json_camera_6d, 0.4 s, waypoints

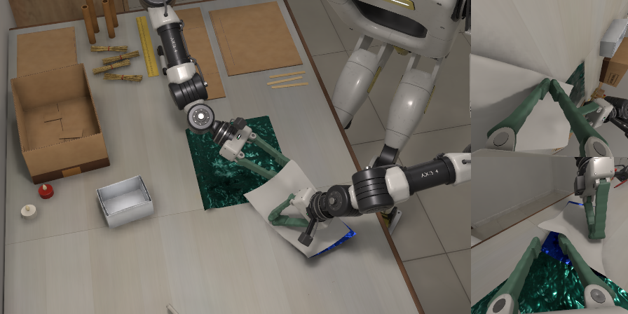R 119 34 1798, 85 53 2, -42 68 -61, 40. L 103 154 1740, -60 22 77, -63 -72 -28, 0. Camera 1422, -3 -66 -75
{"right": {"position": [0.119, 0.034, 1.798], "rotation": [0.336, -0.504, -0.796, -0.416, 0.678, -0.606], "gripper": 0.040}, "left": {"position": [0.103, 0.154, 1.740], "rotation": [-0.496, 0.655, -0.571, -0.630, -0.723, -0.283], "gripper": 0.000}}

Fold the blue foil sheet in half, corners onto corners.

{"right": {"position": [0.086, 0.014, 1.797], "rotation": [0.336, -0.503, -0.796, -0.414, 0.680, -0.605], "gripper": 0.040}, "left": {"position": [0.102, 0.143, 1.725], "rotation": [-0.495, 0.656, -0.569, -0.632, -0.722, -0.282], "gripper": 0.000}}
